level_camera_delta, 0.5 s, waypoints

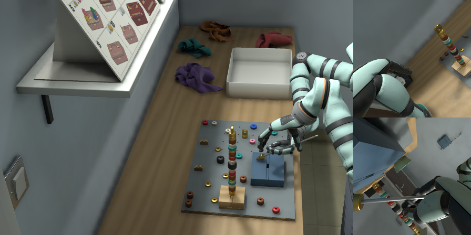R 259 1053 1427, -97 -4 -24, 24 4 -97, 0, tips 13 35 104, 20 43 105, 5 43 104. L 234 837 1139, 0 100 0, 99 0 -16, 81, tips 13 10 103, 18 -89 104, 3 -90 105. Base. Camera 1176, -3 54 84, 100 5 0

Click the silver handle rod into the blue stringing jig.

R500504498t500502499i500498499m500499501 L500500500 B500500500
